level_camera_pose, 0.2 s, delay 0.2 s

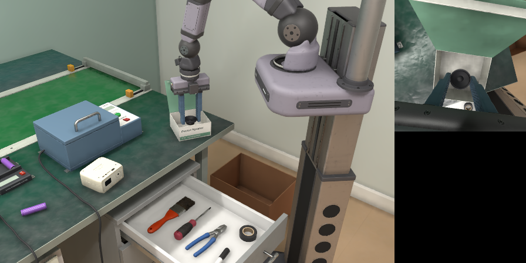R -27 699 1231, 0 100 1, 94 0 33, 48. Camera 1512, 0 52 85, 100 0 0
R493675558500600501594500533048

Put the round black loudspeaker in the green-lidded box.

R493682558500600501594500533044
